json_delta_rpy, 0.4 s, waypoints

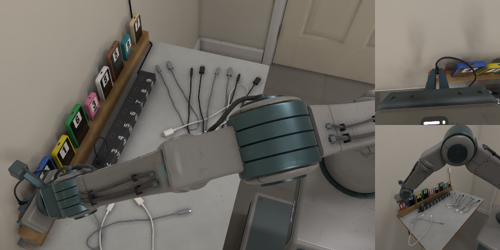R 707 314 139, 71 1 -70, 2 -100 0, 7. Base. Camera 281 528 891, 18 -55 -81, -95 -31 -1

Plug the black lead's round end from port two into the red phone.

{"arm": {"position": {"x": 0.4, "y": 0.7, "z": -7.0}, "rotation": {"roll": 0.0, "pitch": 0.4, "yaw": 0.2}, "grip": 0.00}}
